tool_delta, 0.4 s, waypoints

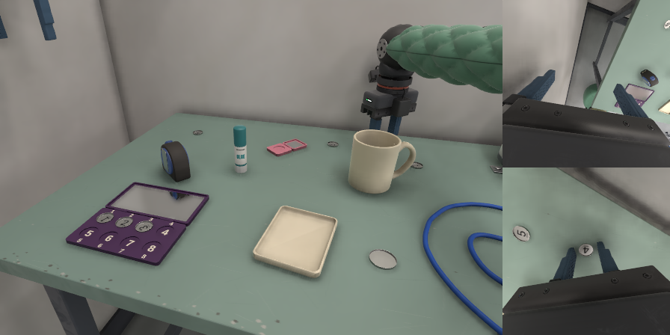R 299 318 686, 0 100 0, 93 0 36, 40. L -448 72 683, 0 100 0, 97 0 -25, 110. Camera 1131, -1 49 87, 100 1 0

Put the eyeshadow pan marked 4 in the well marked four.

R500500500501500500482 L500500500500500500500
